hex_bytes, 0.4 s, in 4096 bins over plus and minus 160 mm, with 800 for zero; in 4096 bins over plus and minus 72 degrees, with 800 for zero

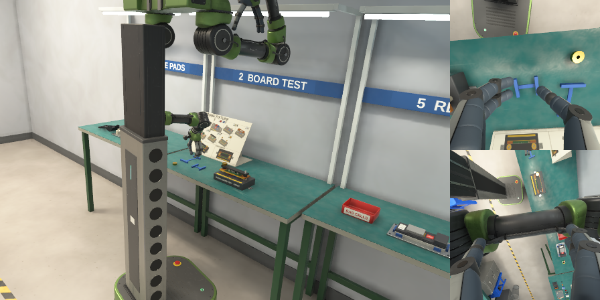R 94 -48 1479, 0 100 0, 79 0 62, 126, tips 0 -75 146, 12 74 147, -12 74 147. L -144 667 1872, 0 100 0, -65 1 76, 37, tips 0 28 145, 12 -26 146, -12 -27 146. Base. Camera 1572, 2 32 95, 100 -6 0

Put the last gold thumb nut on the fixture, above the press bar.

8008008008008008000008008008008008008008008008008E9B738DD80B7FB474B57800800800800800800800800800800800800
